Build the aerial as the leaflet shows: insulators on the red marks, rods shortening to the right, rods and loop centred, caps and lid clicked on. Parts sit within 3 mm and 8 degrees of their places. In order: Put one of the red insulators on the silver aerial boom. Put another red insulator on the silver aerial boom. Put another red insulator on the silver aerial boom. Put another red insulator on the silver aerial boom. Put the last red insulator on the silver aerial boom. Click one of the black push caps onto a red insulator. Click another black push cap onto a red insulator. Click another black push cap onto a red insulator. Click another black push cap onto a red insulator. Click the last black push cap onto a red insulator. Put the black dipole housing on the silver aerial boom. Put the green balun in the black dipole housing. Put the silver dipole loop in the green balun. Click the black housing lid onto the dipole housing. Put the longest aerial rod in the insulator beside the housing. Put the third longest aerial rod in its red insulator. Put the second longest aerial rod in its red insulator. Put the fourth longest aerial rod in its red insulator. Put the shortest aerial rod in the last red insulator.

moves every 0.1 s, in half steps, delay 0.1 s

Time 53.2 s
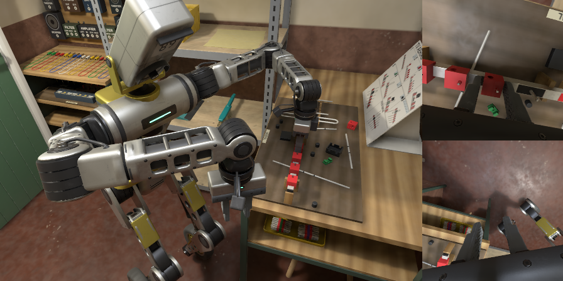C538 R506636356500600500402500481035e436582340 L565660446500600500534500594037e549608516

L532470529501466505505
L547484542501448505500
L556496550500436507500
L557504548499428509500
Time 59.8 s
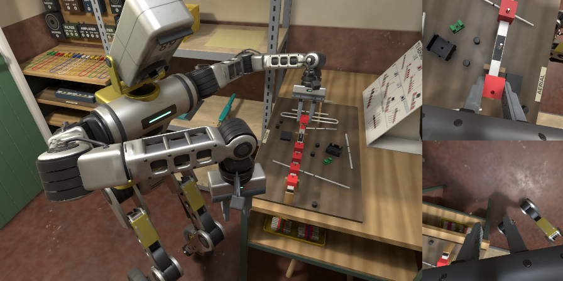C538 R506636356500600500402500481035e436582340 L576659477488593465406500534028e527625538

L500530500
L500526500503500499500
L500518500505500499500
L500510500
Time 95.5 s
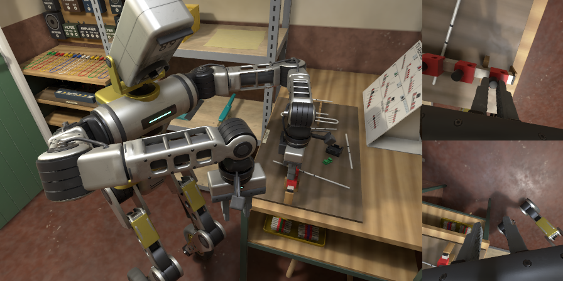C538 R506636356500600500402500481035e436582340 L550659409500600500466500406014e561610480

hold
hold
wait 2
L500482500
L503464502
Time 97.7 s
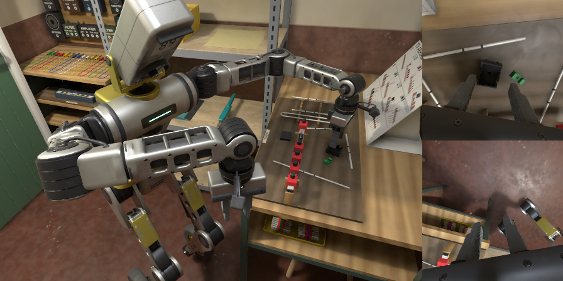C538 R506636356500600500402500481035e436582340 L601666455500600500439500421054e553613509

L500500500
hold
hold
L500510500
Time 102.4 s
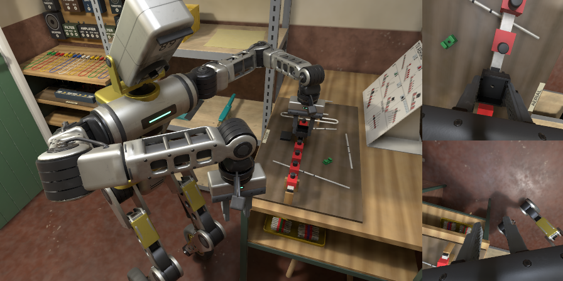C538 R506636356500600500402500481035e436582340 L571661461499600497406500534040e541613528

L500518500507500497500
L500510500
L500504500
hold
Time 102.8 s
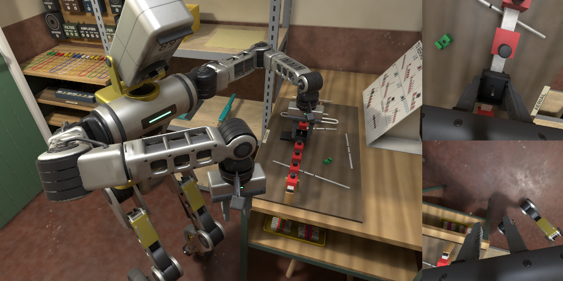C538 R506636356500600500402500481035e436582340 L571665461500600500406500534040e541613527

hold
L500502500500500500510
L500502500500500500507
hold
hold
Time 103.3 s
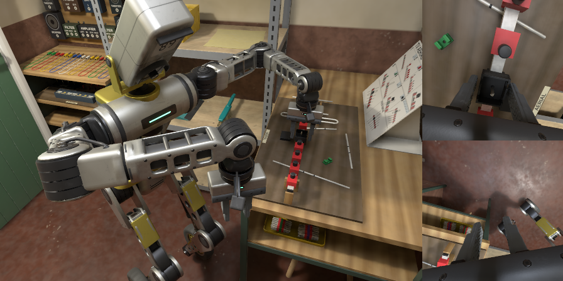C538 R506636356500600500402500481035e436582340 L571665461500600500406500534047e541613527

hold
hold
L500476500
L501452498
L503440495500504500500
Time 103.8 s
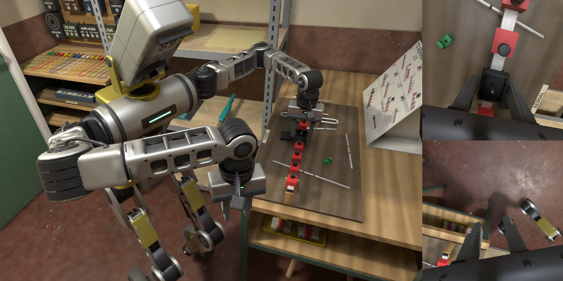C538 R506636356500600500402500481035e436582340 L571660461500600500406500534047e542612527

L510446492500510500484
L526470476500524500500
L545496460500538500500
L559518449500554500500
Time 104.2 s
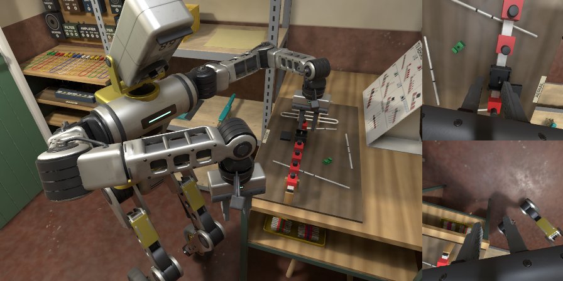C538 R506636356500600500402500481035e436582340 L576653456500600500413500549031e547612520

L560532447500562500500
L558542451500564500500
L553550455500560500500
L537552469501542498500
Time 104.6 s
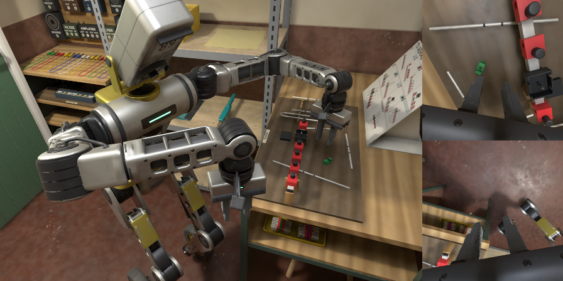C538 R506636356500600500402500481035e436582340 L588660446499600500440500580031e553614511

L520546482499524497500
L509526494498512499500
L503508499
L500502500
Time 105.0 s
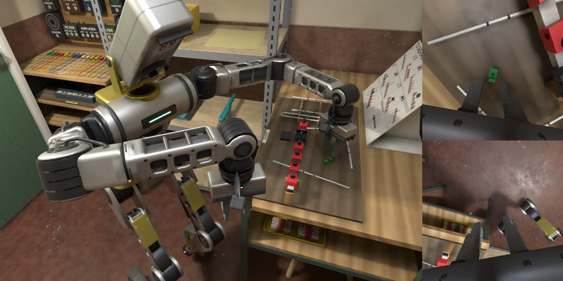C538 R506636356500600500402500481035e436582340 L592667443500600500454500589031e555616505

hold
L500502500
L499510502
L499524502
L500538500500498500500
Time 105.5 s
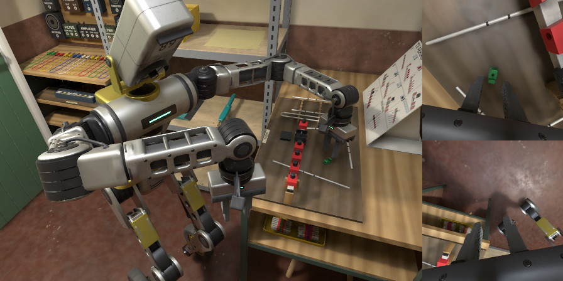C538 R506636356500600500402500481035e436582340 L591669443500600500454500589031e555616505

L500544500
L500538500
L500524500e501500498
L500512500e501496498
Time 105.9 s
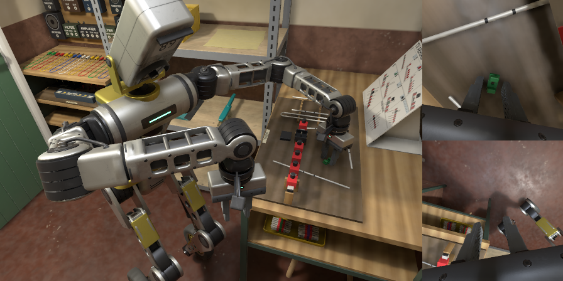C538 R506636356500600500402500481035e436582340 L591677443500600500454500589031e555618505

hold
hold
L500500500500500500469
hold
hold
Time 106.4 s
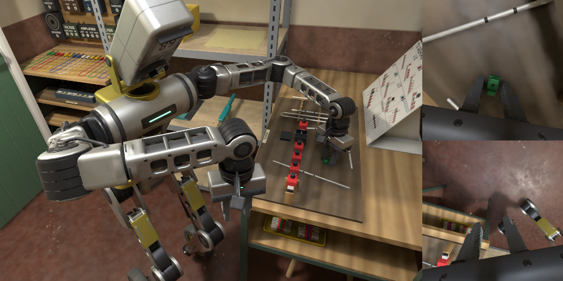C538 R506636356500600500402500481035e436582340 L591678443500600500454500589016e555618505

hold
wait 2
L500474500500504500500
L496446502500512500500
L482428515500532500500
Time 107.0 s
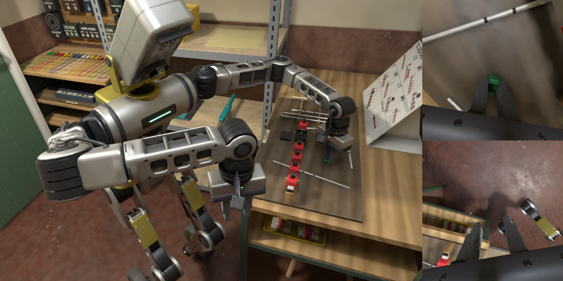C538 R506636356500600500402500481035e436582340 L591674443500600500456500590015e555617506

L468426530500552500500
L455434540500564500500
L445448549502568501500
L440458553502566501500
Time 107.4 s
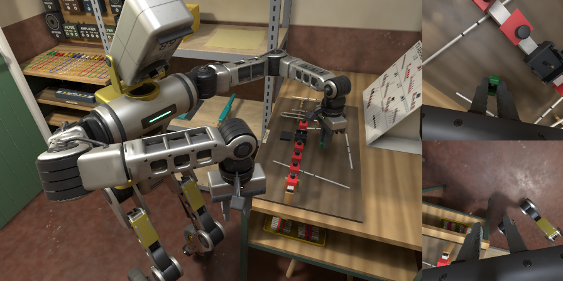C538 R506636356500600500402500481035e436582340 L585661449500600500487501599015e552614512

L439468554501560503500
L450484544501542503500
L465500530500524500500
L482504515500510500500
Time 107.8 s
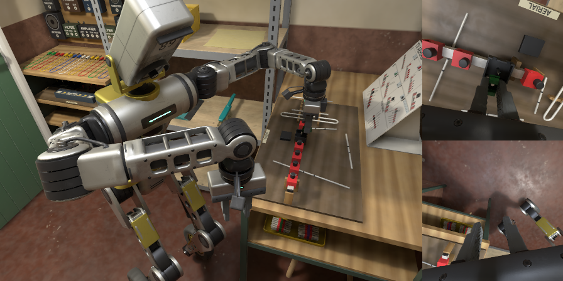C538 R506636356500600500402500481035e436582340 L572654460500600500531500595015e542612526

hold
hold
hold
L500508500
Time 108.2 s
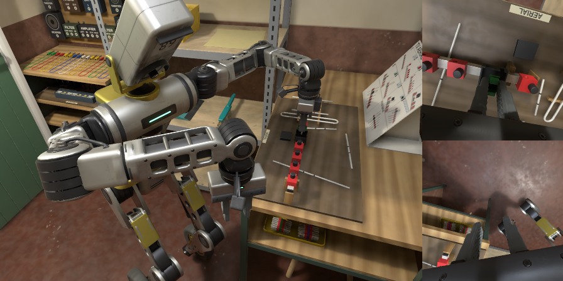C538 R506636356500600500402500481035e436582340 L571655461500600500534500594015e542612526

L500514500
L502518501
L502518501
L500522500
